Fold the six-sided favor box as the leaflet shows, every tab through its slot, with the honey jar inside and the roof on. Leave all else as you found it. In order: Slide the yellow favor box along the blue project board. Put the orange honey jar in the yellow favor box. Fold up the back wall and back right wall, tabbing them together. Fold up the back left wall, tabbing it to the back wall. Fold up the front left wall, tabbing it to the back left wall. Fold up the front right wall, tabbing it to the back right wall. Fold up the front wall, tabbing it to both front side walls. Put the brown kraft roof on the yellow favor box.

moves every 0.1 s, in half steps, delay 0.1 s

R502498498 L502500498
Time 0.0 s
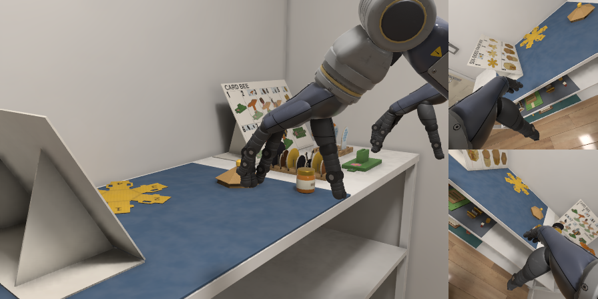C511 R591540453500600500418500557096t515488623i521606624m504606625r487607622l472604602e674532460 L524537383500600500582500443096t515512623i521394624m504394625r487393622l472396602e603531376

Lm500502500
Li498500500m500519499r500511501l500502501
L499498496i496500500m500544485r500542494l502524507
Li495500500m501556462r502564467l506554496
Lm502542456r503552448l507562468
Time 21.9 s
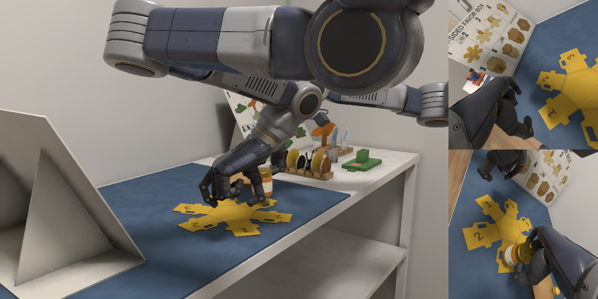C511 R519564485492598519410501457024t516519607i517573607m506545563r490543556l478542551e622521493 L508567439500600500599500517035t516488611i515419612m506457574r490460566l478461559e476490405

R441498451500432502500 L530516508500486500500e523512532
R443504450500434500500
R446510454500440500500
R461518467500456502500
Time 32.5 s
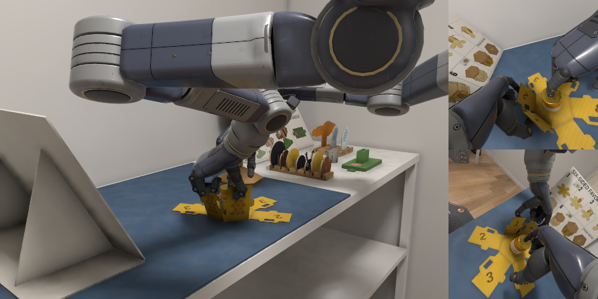C511 R510562483499600499448499415053t515500624i515593625m506544574r490540566l479539559e595515490 L498565459509595529596500471039t515490615i515415616m506457573r490460566l479461559e466497384

L511496516
L516498509
L514498507
L510500508m501500500
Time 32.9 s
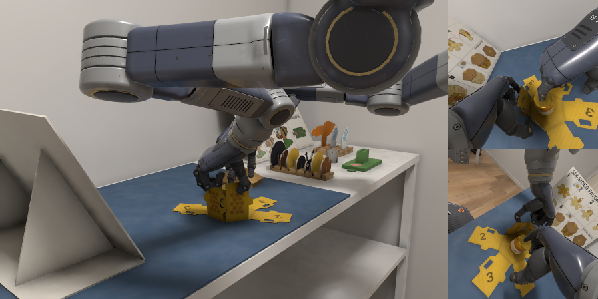C511 R510562483499600499448498415053t515500624i515594626m506544574r490540566l479539559e595515490 L500564463509595529596500471040t515491615i515415616m506456574r490460566l479461559e467498388

Ri500496500 L507500505i500501500
hold
hold
Lt501501500
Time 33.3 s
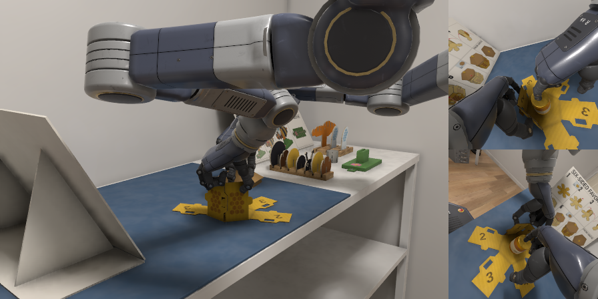C511 R510562483499600499448499415053t515500624i515593625m506544574r490540566l479539559e595515490 L501564463509595529596500471041t515491615i515415616m507456574r490460566l479461559e467498389

hold
Li500502500
L502500502
hold
L502500502
Lt500499500
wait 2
R502492500t500504498i500491493 L497472486489500504500t501504507i500492510e502468508
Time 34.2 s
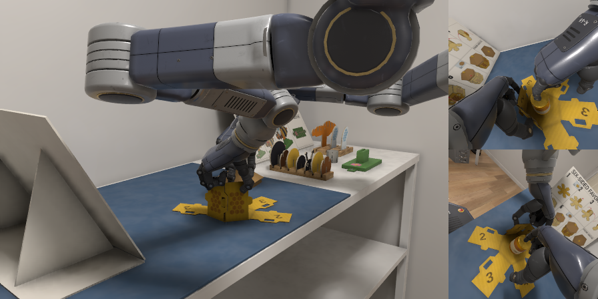C511 R510562483499600499448499415053t515500624i515593625m506544574r490540566l479539559e595515490 L501564464509595529596500471040t515491615i515416616m507456574r490460566l479461559e467498389

R504474499504502497500t500509492i500487486 L493444477477504507500t500510509i501492510
R507456494502516500500t500511486i500495492e519482512 L495442485477522509500t499508507
R513450491502534500500t500504494i500498493e540484518 L496458499483542508500t499504503i500499501
R518470486500548500500t500503493i500500497e559502517 L495474505489556506500t501501501
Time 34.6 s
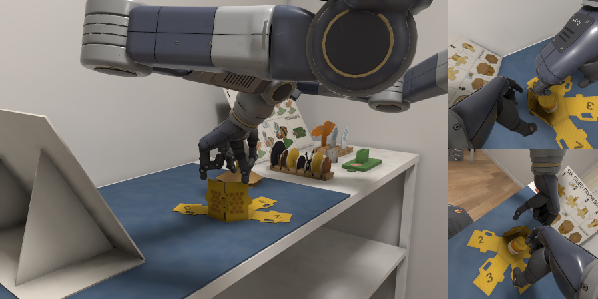C511 R511555482500600500437500422036t515511614i515582615m506544574r490540566l479539559e600512493 L500554461507599514590500455053t514500624i515407626m507456574r490460566l479461559e467487387

R519496484500560500500t500503499i501496497e566514513 L495486507493562506500
R519508484500564500500t500502496i500500499e565514509 L493494507497562505500t500500499i500500499
R519510484500564500500e558510506 L493498507496562503500
R519512484500564502500e550506504 L493496507498564502500t499500500
